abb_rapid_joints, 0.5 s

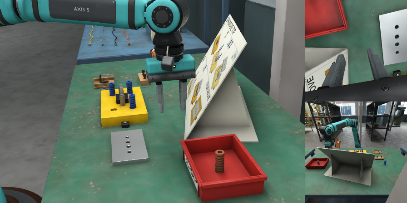R joints 49 13 82 0 85 -116, 538 -555 121, 0 -1 -100, -92 40 0, 42. Camera 99 -1221 465, 46 80 -38, 85 -52 -6
MoveAbsJ [49.2,12.9,81.9,-0.3,84.7,-115.7], vmax, fine, tool0;
g_MoveTo 41.9;

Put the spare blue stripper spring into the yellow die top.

MoveAbsJ [38.0,9.9,85.9,-0.1,84.0,-104.4], vmax, fine, tool0;
